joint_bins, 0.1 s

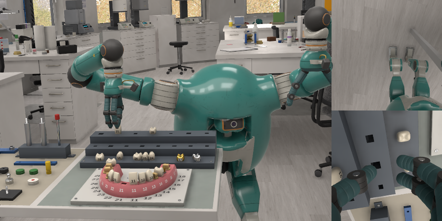R joints 125 121 -63 123 118 -107 52, 347 -402 133, 5 -1 -100, 96 -28 5, 23, tips 0 -21 146, 12 19 147, -12 19 147. L joints 140 70 -67 89 -66 115 -32, 499 199 208, 0 0 -100, 0 -100 0, 126, tips 0 75 145, 12 -74 147, -12 -74 147. Torso joints 314. Base. Camera 1867 -270 510, -97 2 -22, 3 100 -4

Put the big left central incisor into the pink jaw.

130 143 131 139 135 127 122 46 128 128 128 128 128 128 128 128 128 128 128 128 127 128 128 128 255 128 128 128 128 128 128 128 128 128 127 128 128 128
